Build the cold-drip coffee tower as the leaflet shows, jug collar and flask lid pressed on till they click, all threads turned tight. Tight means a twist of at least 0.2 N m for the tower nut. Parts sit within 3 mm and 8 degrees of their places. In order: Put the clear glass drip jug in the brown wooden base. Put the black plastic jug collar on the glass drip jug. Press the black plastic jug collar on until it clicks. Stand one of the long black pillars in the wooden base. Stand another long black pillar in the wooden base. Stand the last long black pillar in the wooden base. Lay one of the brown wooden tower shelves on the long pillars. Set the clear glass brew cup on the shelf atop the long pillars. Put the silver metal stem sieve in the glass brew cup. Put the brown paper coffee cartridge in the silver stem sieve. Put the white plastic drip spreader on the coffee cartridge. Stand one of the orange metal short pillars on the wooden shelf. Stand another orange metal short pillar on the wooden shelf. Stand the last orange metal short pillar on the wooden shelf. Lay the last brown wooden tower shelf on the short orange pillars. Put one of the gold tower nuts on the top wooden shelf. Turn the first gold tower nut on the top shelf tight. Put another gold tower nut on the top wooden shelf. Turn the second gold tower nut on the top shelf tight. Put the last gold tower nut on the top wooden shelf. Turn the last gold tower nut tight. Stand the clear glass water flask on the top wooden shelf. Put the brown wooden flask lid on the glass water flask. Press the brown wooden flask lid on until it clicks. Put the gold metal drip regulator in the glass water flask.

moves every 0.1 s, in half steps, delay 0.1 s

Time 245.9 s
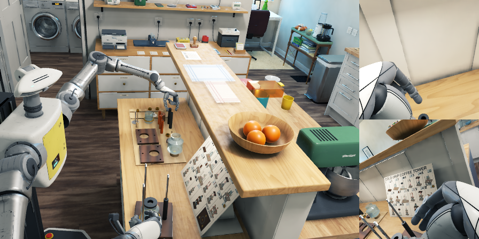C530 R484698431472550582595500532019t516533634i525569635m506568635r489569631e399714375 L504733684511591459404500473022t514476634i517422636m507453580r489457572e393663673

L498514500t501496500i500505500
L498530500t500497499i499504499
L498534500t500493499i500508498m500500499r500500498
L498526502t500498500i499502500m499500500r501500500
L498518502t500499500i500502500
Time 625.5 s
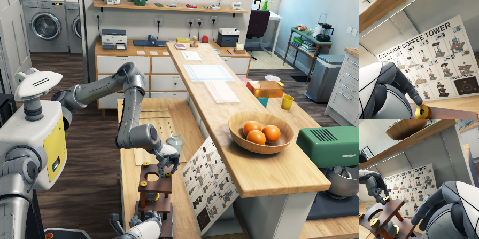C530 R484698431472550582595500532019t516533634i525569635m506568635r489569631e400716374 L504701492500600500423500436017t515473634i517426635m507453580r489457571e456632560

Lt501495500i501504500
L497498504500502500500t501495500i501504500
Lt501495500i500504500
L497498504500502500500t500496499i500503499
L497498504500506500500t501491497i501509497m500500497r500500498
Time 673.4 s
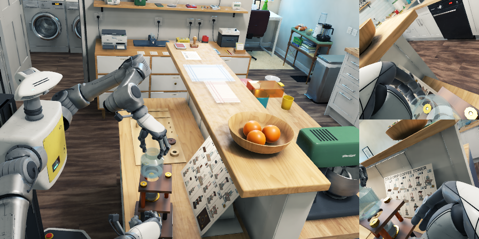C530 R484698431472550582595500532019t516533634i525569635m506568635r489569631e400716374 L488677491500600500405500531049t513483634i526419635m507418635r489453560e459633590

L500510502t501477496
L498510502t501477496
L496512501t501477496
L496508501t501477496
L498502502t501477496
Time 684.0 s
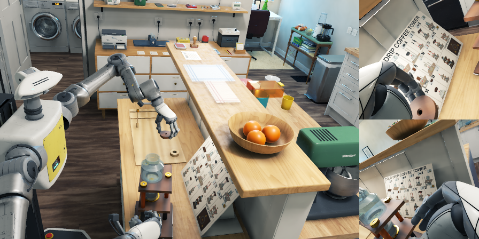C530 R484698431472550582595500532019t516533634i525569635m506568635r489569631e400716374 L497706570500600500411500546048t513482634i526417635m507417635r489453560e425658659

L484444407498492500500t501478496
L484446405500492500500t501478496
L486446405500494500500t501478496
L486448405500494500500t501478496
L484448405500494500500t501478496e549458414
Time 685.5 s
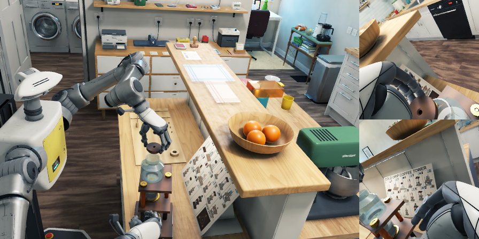C530 R484698431472550582595500532019t516533634i525569635m506568635r489569631e400716374 L488673494500600500405500532048t513482634i526417635m507417635r489453560e457631594

L497514491t501478496e504502484
Lt501478496
Lt501478496
L498498502500500500500t501478496
Lt501478496
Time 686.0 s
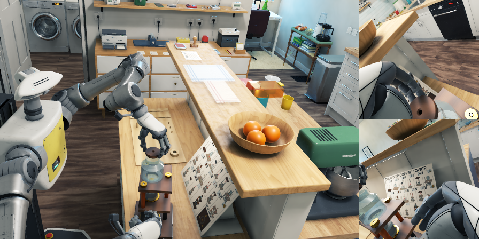C530 R484698431472550582595500532019t516533634i525569635m506568635r489569631e400716374 L488676491500600500405500531048t513482634i526418635m507417635r489453560e458631590

L496504501t501478496
L495508503t501478496
L497512504t501478496
L497512504t501478496
L498512502t501478496
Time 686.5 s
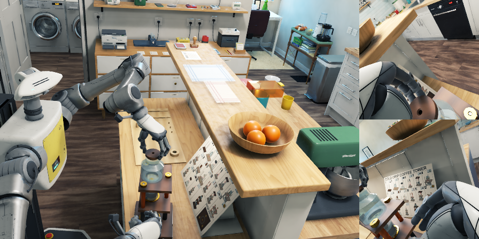C530 R484698431472550582595500532019t516533634i525569635m506568635r489569631e400716374 L488678491500600500405500531048t513482634i526418635m507417635r489453560e458632590

L498512502t501478496
Lt501478496
Lt501478496
Lt501478496
Lt501478496
Lt501478496
Lt501478496
L497498504t501478496
L497498506t501478496
Lt501478496
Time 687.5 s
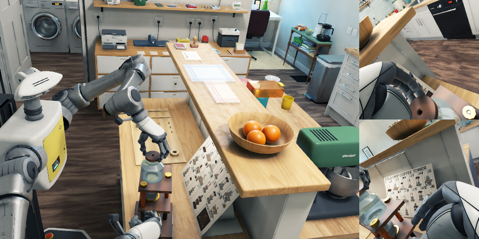C530 R484698431472550582595500532019t516533634i525569635m506568635r489569631e400716374 L488680491500600500405500531048t513482634i526418635m507417635r489453560e459633590

Lt501478496
Lt501478496
Lt501478496
Lt500489499i499505500m500506499
Lt500501500i500501500m500501500
L497496504i500499500m500499500
hold
L498496502t500499500i500499500m500499500
L498496502t500501500i500499500m500499500
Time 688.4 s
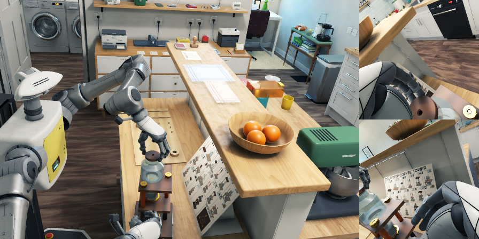C530 R484698431472550582595500532019t516533634i525569635m506568635r489569631e400716374 L487680491500600500405500531052t513484634i526416635m507416635r489453560e459633590

L498492502t499504500i500495500m500495500r500500501
L497484504t499505500i499494500m500494500r500502505
L497480504t499504500i499496500m500496500
L497478504500500498500t500501500r500501506
L498484502r500501506
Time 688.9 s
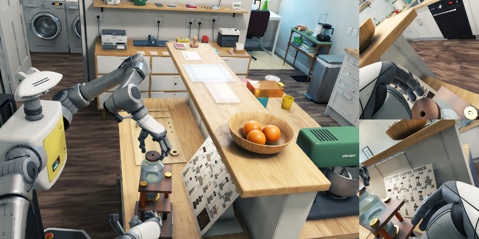C530 R484698431472550582595500532019t516533634i525569635m506568635r489569631e400716374 L488677491500600500405500531062t512488634i526410635m507410635r489455564e458632590

L498490502r500501505
Lr500502504
Lr500501502
hold
Lt501496500i500504500m500504500
L495496503498500500500t501493500i500507500m500507500
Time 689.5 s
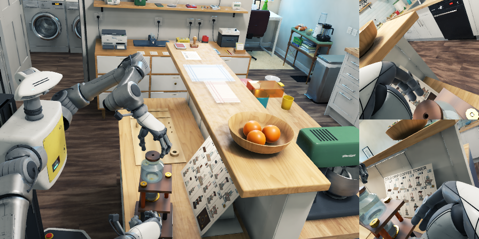C530 R484698431472550582595500532019t516533634i525569635m506568635r489569631e400716374 L488675491501600500405501531062t512488634i525410635m507410635r489457571e458631590

L495494503t502490500i500510500m500510500
L497496504t502489500i500511500m500511500
Lt500496500i500502500m500502500
L498502502t501482496i499509498m499509497r500500498
L498502502t500501500i500502500m500502500r500500501
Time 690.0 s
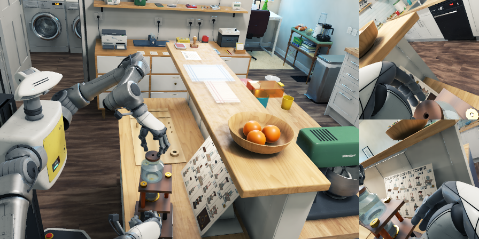C530 R484698431472550582595500532019t516533634i525569635m506568635r489569631e400716374 L487675492501600500405501531038t514476634i525423635m507422636r489457571e458631590

L497502504t500500501i500503500m500503500r500500501
L497502504t500494499i500503500m500504500r500499500
Lt502474492i499512497m500512496r500500497
L498502502t500499500i501500500m500501500r500500499
L498506502t498510502i501496501m500495501r500501501
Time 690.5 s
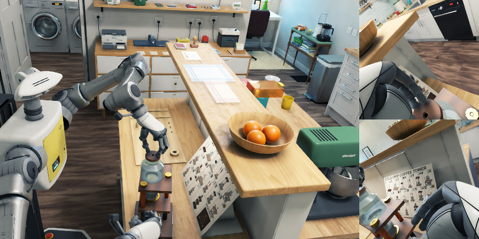C530 R484698431472550582595500532019t516533634i525569635m506568635r489569631e400716374 L488676492501600500405501531017t516463632i525430634m507430634r489456570e458631591

L498512502m500492503r500500502
L495516503i500497501
L495522503t499507502
L497526504t499508502i500497501
L498528502t498509502
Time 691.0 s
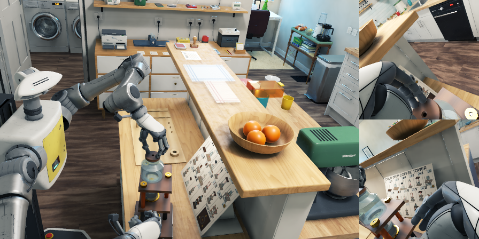C530 R484698431472550582595500532019t516533634i525569635m506568635r489569631e400716374 L487677491502600499405502531025t516468633i526427635m507426635r489457571e459632591

L500530502t498511502
L500524502t498512503i500497501
L500514502t498513503
L497504504t498514503i500496501
L497492504t497515502
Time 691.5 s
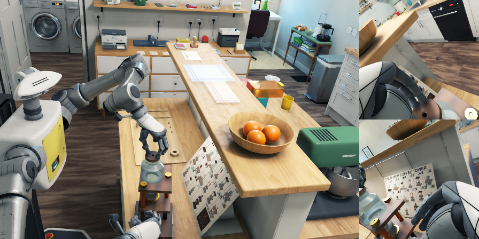C530 R484698431472550582595500532019t516533634i525569635m506568635r489569631e400716375 L488677491501600499405502531026t516468633i525427635m507426635r489456571e459632590

L495488503500500498500i500496500
Lt499504500i500499500
Lt501494499i500502500
Lt501492499
Lt501493499
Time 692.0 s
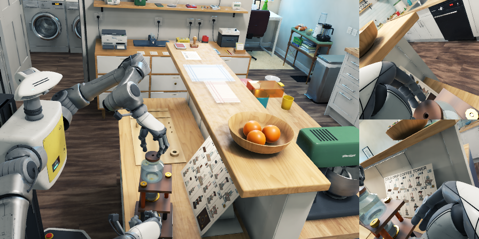C530 R484698431472550582595500532019t516533634i525569635m506568635r489569631e400716374 L487675491502600499405502531040t513480635i525423636m507425636r489456571e458632590

L497496504t500500499i500497500m500496500
L497488504t499506500i500493500m500493500
L497480504t498510500i500490500m500490500e493488495
L498472502t498511500i500489500m500489500
L498474502t498511500i500489500m500489500
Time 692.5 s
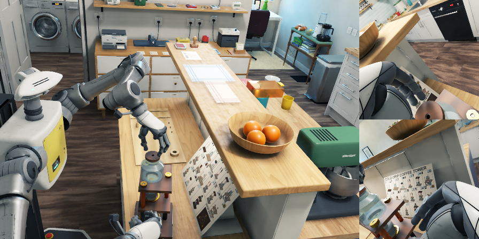C530 R484698431472550582595500532019t516533634i525569635m506568635r489569631e400716374 L487673492502600499405502531045t514480634i526419636m507419636r489456571e457630590

L498482502t499509500i500491500m500491500
L497498504
L497512504
L497516504
hold
